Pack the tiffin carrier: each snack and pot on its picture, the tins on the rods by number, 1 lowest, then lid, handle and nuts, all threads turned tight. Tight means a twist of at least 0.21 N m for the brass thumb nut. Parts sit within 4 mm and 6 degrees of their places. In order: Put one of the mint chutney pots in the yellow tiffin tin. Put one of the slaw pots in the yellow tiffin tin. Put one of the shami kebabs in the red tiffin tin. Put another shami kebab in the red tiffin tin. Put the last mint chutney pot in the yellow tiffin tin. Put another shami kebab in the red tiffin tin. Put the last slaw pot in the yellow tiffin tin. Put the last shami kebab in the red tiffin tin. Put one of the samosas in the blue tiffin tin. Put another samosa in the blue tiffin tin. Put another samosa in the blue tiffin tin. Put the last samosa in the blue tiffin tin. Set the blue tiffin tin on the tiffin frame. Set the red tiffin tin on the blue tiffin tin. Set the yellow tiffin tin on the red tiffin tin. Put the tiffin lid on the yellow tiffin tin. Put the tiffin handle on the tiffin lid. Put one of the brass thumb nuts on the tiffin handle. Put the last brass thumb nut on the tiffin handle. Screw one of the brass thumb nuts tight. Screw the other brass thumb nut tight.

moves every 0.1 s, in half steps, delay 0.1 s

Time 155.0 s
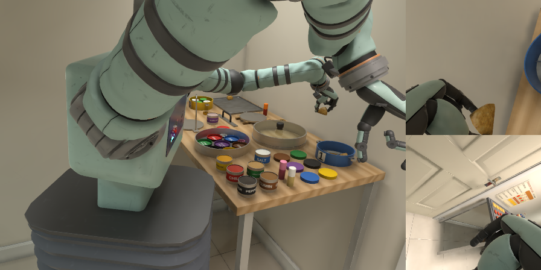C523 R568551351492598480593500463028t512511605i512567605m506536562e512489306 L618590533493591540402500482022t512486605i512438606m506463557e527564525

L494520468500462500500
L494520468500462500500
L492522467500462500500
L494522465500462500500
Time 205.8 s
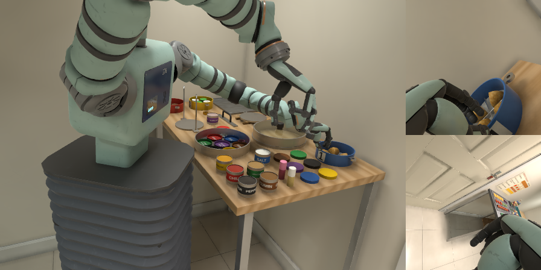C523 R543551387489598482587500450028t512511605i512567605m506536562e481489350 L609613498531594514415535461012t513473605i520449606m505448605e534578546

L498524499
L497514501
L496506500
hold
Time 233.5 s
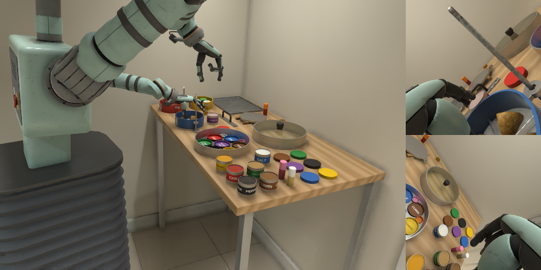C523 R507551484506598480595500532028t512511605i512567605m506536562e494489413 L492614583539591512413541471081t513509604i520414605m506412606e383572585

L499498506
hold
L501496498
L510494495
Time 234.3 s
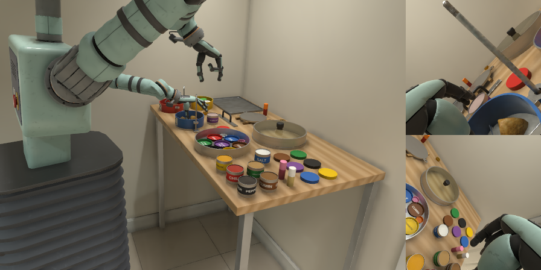C523 R507551484506598480595500532028t512511605i512567605m506536562e494489413 L495614583540591513414542471081t513509604i520414605m506412606e386574584

L516498475
L513498482
L513496494
L510496499
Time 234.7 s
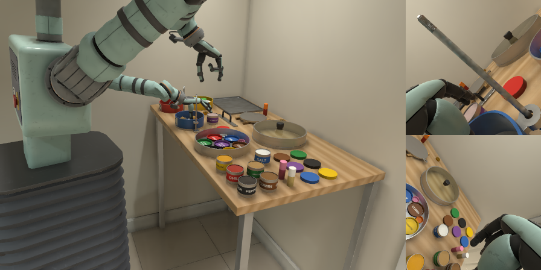C523 R507551484506598480595500532028t512511605i512567605m506536562e494489413 L501614578540591513414542471081t513509604i520414605m506412606e391575581

L506496501
hold
hold
hold
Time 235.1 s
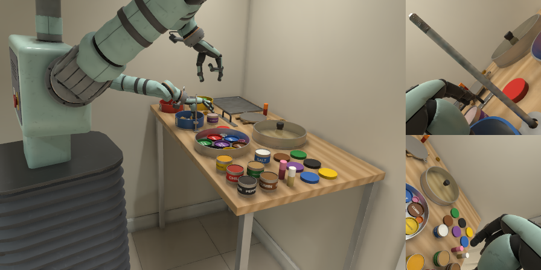C523 R507551484506598480595500532028t512511605i512567605m506536562e494489413 L503614579540591513414542472081t513509604i520414605m506412606e392575581

L494492499
L489484498
L487470499499500502500
L481458500498500503500
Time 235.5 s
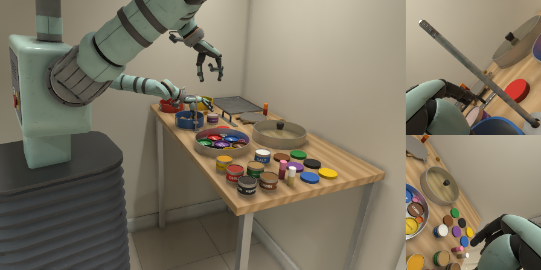C523 R507551484506598480595500532028t512511605i512567605m506536562e494489413 L501612579540591513414542471081t513509604i520414605m506412606e391575582

L466452502499500506500e481456523
L450450504497500508500
L440456505496500510500
L437464503496500510500
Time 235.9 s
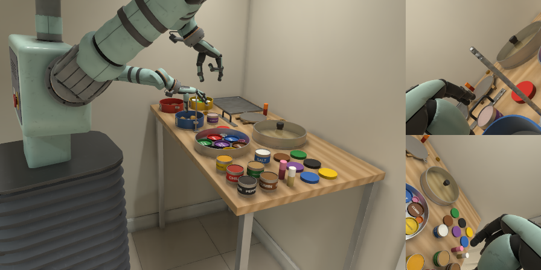C523 R507551484506598480595500532028t512511605i512567605m506536562e494489413 L493603579536593512412538471081t513509604i520414605m506412606e386566586

L442474502497500508500
L454484502
L475492498498500503500
L492496497499500502500
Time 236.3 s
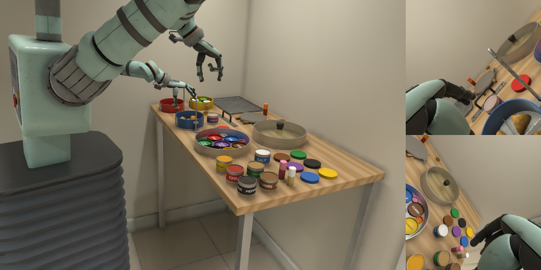C523 R507551484506598480595500532028t512511605i512567605m506536562e494489413 L481598580531594510411533470081t513509604i520414605m506412606e376559590

L498496499
hold
L497496498t500495501i500501500m500501500
L484494495t500489501i500507500m500507500
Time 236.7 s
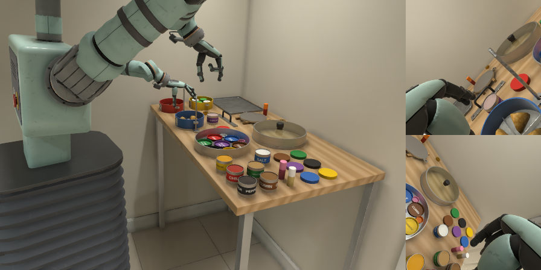C523 R507551484506598480595500532028t512511605i512567605m506536562e494489413 L481598580531595510410533470081t513509604i520414605m506412606e375559590

L465490495500498504500t500487501i500510500m500511500
L443488504496494510500t500489500m500511500
L427486518494490517500t500491499i500508499m500511499
L425486533491488522500t500491499i500510499m500511499
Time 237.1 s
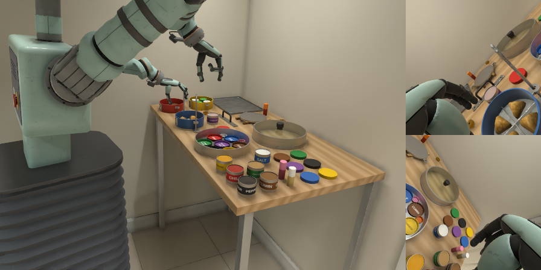C523 R507551484506598480595500532028t512511605i512567605m506536562e494489413 L472597581526596509410527466058t513495605i520425606m506423606e370556591

L431488546488486526500t500489500i500511500m500512500
L441490553487486528500t500488500i500512500m500512500
L452490557487486528500t500490500i500512500m500512500
L460492560487484528500t500490500i500512500m500512500
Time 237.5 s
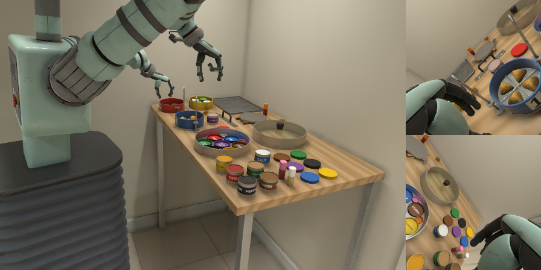C523 R507551484506598480595500532028t512511605i512567605m506536562e494489413 L457595591506600502411507456032t513482605i520438605m506438605e361544592

L464492560487484528500t500500499i500501500m500501500
L468492562486484526500t500493498i499503499m499503499
L472492563484486525500t500497500i500503500m500503500
L479494560485486524500t500498501
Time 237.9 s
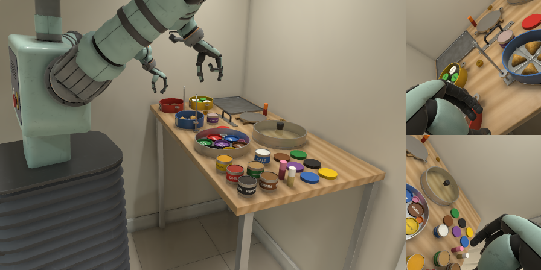C523 R507551484507598480595500532028t512511605i512567605m506536562e494489413 L449594605486599491418484446019t513476604i520445605m505444605e361539592

L485496557487486520500t500499501
L491496544490490515500t500497499i500502499m500502499
L493496526494494510500t501489497i499506498m499506498
L496496510t500499500i499500500m500501500
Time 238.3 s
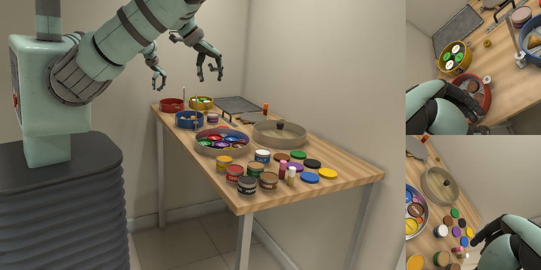C523 R507551484507598480595500532028t512511605i512567605m506536562e494489413 L445594616475594479426467442012t513473604i520449605m506448605e367540592

Li500499501m500499501
L499496497502500501500
hold
hold
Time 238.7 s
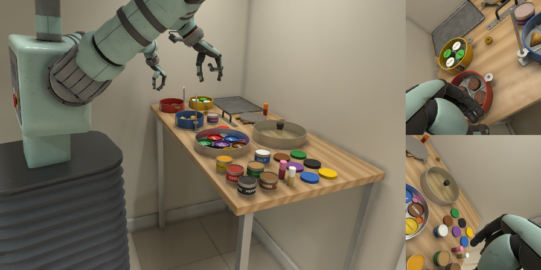C523 R507551484507598480595500532028t512511605i512567605m506536562e494489413 L445594617473594478427466441011t513472604i520449605m505449605e368540592

hold
B507499502
B518498504
B531497506
B541496508
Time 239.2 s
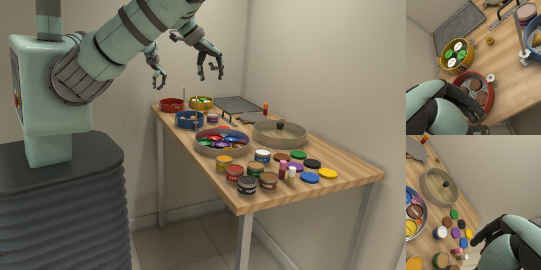C523 R508551485507598480595500533028t512511605i512567605m506536562e497489416 L445593618474594479427466441011t513473604i520449606m505449605e371540594

B549495510
B554495511
B556495512
B555494511
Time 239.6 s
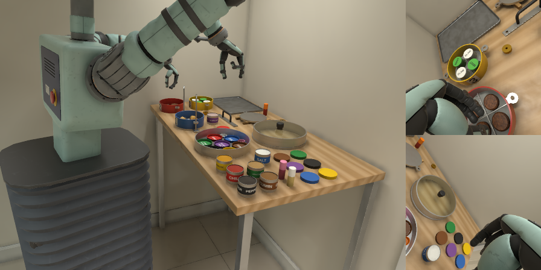C523 R528552500507598480593501536028t512511605i512567605m506536562e517489429 L461594631474594478429465439011t513473604i520449606m505449605e386540603

B550495510
B543496509
B533497507
B521498504
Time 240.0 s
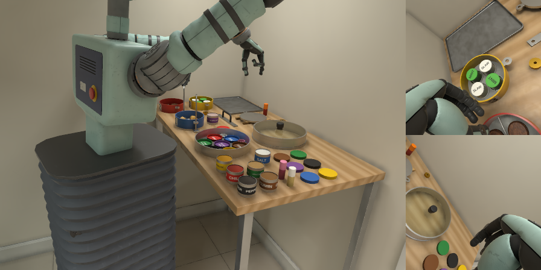C523 R547552516508598480592501539028t512511605i512567605m506536562e537489443 L476594644474594477431465436011t513473604i520449606m505449605e400540614

hold
hold
hold
hold
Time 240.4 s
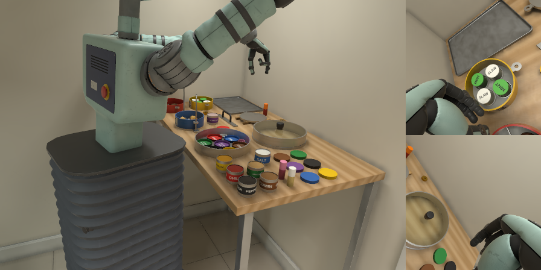C523 R550551519508598480592500539028t512511605i512567605m506536562e542488447 L478594647475594477431466436011t513473604i520449606m505449605e403539617

hold
hold
hold
hold
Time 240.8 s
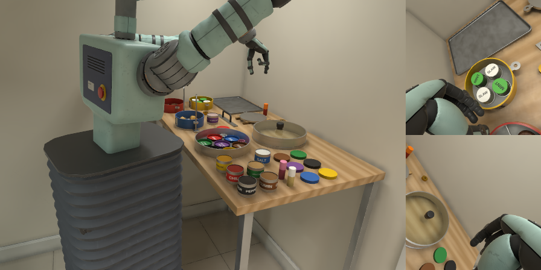C523 R550552519508598480592501539028t512511605i512567605m506536562e542489447 L478594647475594477432465436011t513473604i520449606m505449605e404540617

hold
hold
L492508502
L486522508500498500500
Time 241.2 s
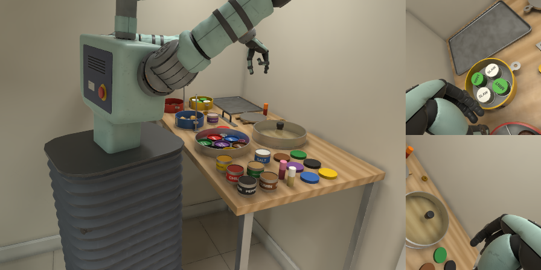C523 R550551519508598480592500539028t512511605i512567605m506536562e542489447 L478593647475594477431466436011t513473604i520449606m505449605e404540617

L479542511
L476558511500498500500
L481566507
L490566501
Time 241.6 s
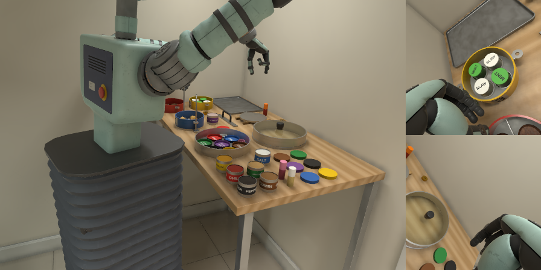C523 R550552519508598480592501539028t512511605i512567605m506536562e542489447 L475601649475594476432465435011t513473604i520449606m505449605e401543616

L497556498
L499544497
L502530497
L499518497
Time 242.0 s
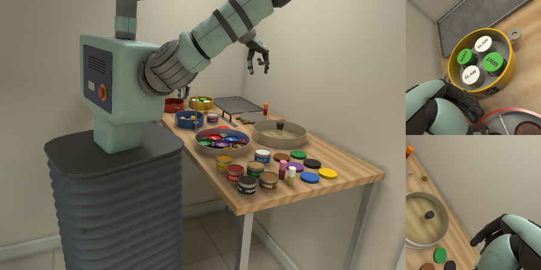C523 R550551519508598480592500539028t512511605i512567605m506536562e542489447 L473616650475594476432465435011t513473604i520449606m505449605e402550616

L499506497
hold
hold
hold
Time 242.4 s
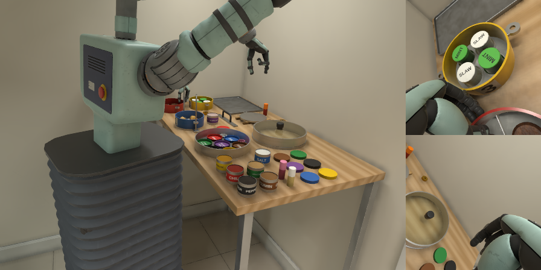C523 R550551519508598480592500539028t512511605i512567605m506536562e542489447 L473619650475594476432466435011t513473604i520449606m505449605e403551616

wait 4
Lt500496500i500506500m500505500
hold
Lt500496500i500506500m500506500
Lt500496500i500505499m500506499
Lt500496500i500501499
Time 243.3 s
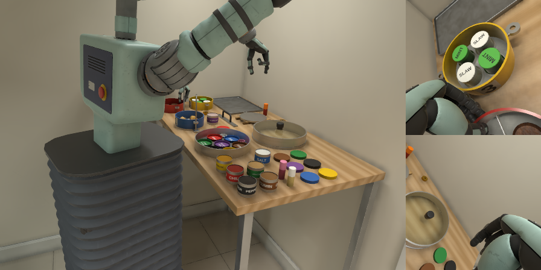C523 R550551519508598480592500539028t512511605i512567605m506536562e542489447 L473619650475594476432466435004t513470604i520453606m505452606e403551616

Lt500498499i499503499m500502499
Lt501491496i499505498m499504498
Lt502484493i498508497m499507496
Lt502483493i498509497
Lm499508496
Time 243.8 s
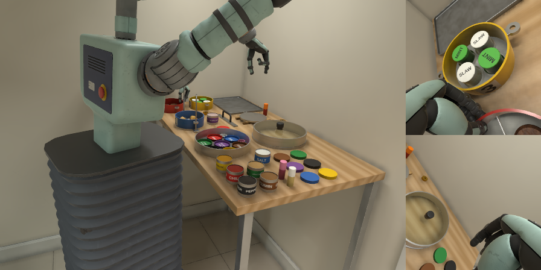C523 R550551519508598480592500539028t512511605i512567605m506536562e542489447 L473619650475594476432466435000t513468604i520456605m505456605e403551616

hold
hold
Li498507497m500507496
hold
hold
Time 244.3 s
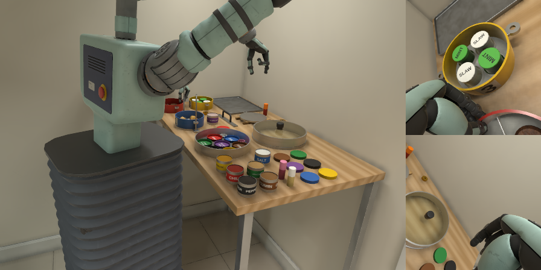C523 R550551519508598480592500539028t512511605i512567605m506536562e542489447 L473619650475594476432466435000t513468604i520457605m505456605e402551616

hold
hold
hold
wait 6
L502484497501500503500
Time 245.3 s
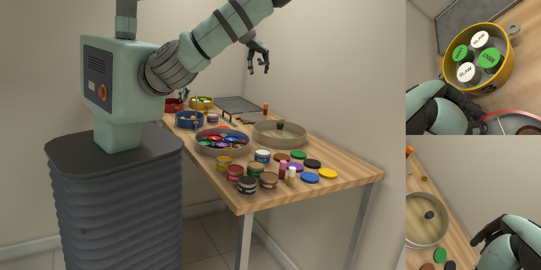C523 R550551519508598480592500539028t512511605i512567605m506536562e542489447 L473619650475594476432466435000t513468604i520457605m505456605e402551616

L502472497503502507500
L500460496502504508500
L503448492502504508500
L507434481501502506500
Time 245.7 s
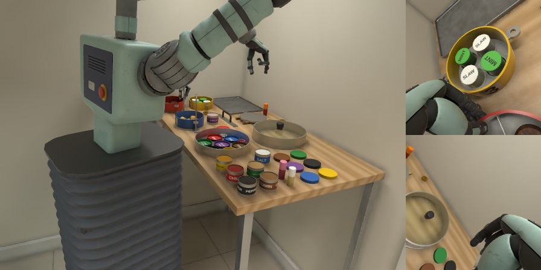C523 R550551519508598480592500539028t512511605i512567605m506536562e542489447 L473616650472593478433465435000t513468604i520457605m505456605e403549616

L512424470
L516416460
L518410457
L520410453499502502500
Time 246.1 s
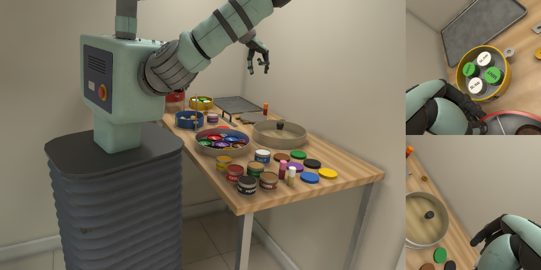C523 R550551519508598480592500539028t512511605i512567605m506536562e542489447 L476600645469593479433464436000t513468604i520457605m505456605e403541617

L520410453
L521410452
L522412450
L522424450
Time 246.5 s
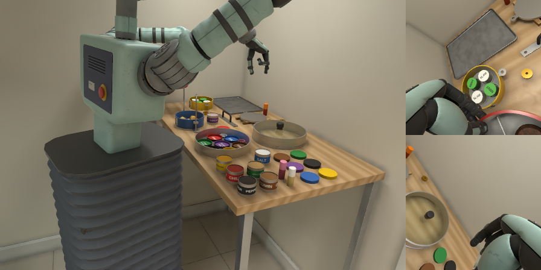C523 R550551519508598480592500539028t512511605i512567605m506536562e542489447 L480581635469593480432463436000t513468604i520457605m505456605e404533616

L521440447497502501500
L526462440
L529480431499502502500
L533492421499502502500
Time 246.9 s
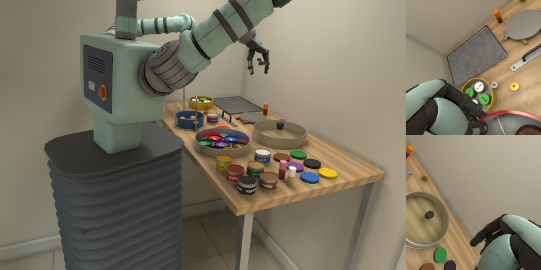C523 R550551519508598480592500539028t512511605i512567605m506536562e542489447 L485568624469593479432463437000t513468604i520457605m505456605e409528616

L536496412
L539498409500502500500
L538502413
L531506425497502501500
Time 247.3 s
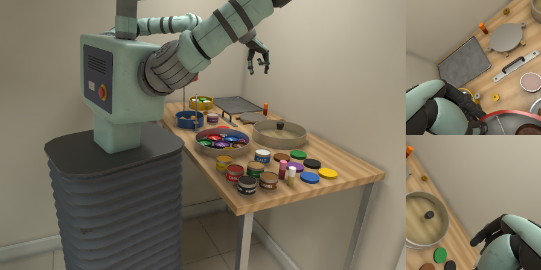C523 R550551519508598480592500539028t512511605i512567605m506536562e542489447 L493568606468593480431463438000t513468604i520457605m505456605e418525615

L524508439497502501500
L516510460
L508510476
L502504489
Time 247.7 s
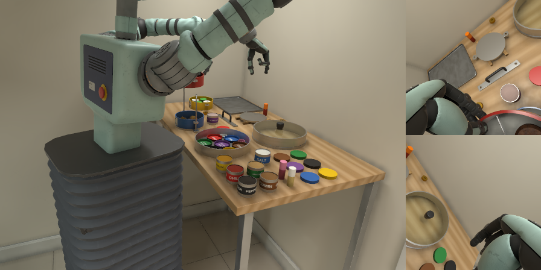C523 R550551519508598480592500539028t512511605i512567605m506536562e542489447 L499571593468593480430463439000t513468604i520457605m505456605e427525614

hold
hold
hold
L499496497
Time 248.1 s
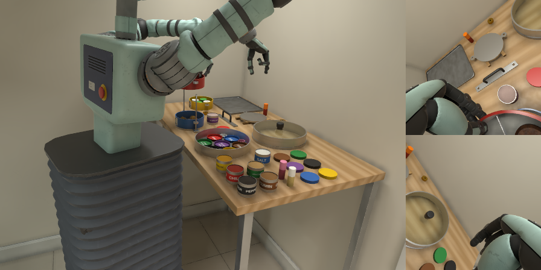C523 R550551519508598480592500539028t512511605i512567605m506536562e542489447 L500572591468593480430463439000t513468604i520457605m505456605e428526614

L499502497497500501500
L498510499496498500500
L499522502496496500500
L498536503496496500500
